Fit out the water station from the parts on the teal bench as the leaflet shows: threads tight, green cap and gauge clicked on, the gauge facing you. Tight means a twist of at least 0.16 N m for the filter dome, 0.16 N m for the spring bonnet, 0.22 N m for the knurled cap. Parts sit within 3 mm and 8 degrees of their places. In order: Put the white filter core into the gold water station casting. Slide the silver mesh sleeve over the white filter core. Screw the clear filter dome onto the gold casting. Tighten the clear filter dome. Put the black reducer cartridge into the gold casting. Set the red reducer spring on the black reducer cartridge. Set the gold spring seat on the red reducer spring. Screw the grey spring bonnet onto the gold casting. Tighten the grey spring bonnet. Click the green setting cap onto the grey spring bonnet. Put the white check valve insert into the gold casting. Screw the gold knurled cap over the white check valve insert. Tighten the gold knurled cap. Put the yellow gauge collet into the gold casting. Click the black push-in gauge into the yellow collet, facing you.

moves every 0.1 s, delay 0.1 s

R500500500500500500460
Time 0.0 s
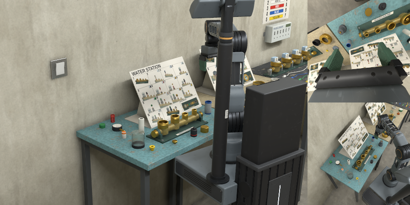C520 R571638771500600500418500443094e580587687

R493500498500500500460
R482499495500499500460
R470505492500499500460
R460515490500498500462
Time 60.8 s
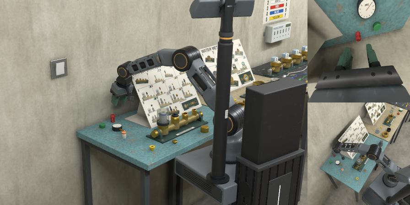C520 R456684772475593528424499435040e535611711

R492528517
R496519509
R498513505500501499500
R499508503
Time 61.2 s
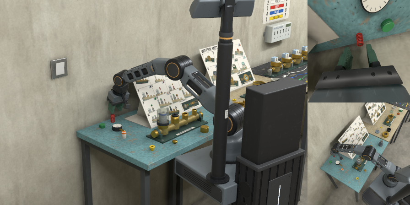C520 R452696779475593528424500435040e529622717

R499503501500500500500
hold
hold
hold
hold
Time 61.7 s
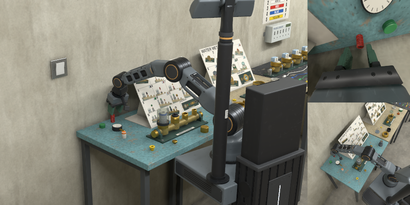C520 R451698780476593528423500436040e528624718

R497511501
R493522503500500500477
R493522504
R496513503
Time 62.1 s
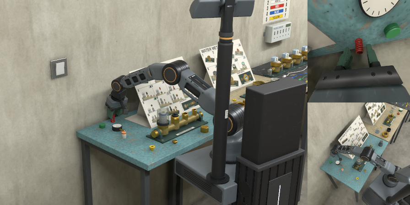C520 R450704781477593528423500436040e526627719

R499506501
hold
hold
hold
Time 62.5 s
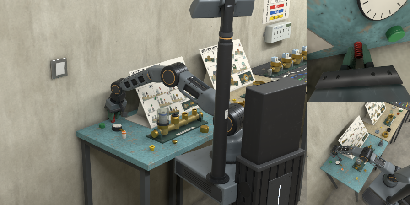C520 R449706781476593528423500436021e525630720

hold
R500500500500500500494
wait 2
R501485500501500502500
R503470497502499503500
R509460489501497502500
R516461481500496501500
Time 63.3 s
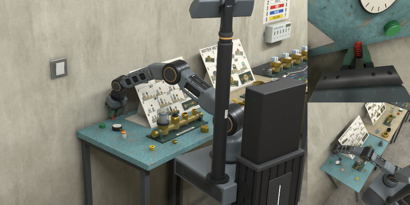C520 R450700781474592530424499435021e527625719

R524466473500494499500
R529472467499493498500
R531479464498492498500
R533484464498492498500
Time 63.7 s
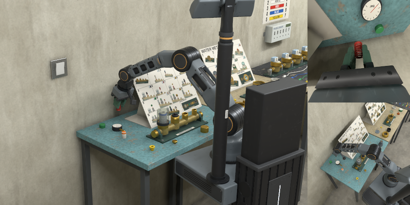C520 R459685770472592527430499429021e537608710

R536486466498492498500
R539486469499493499500
R542486475500495500500
R545485480500496501500
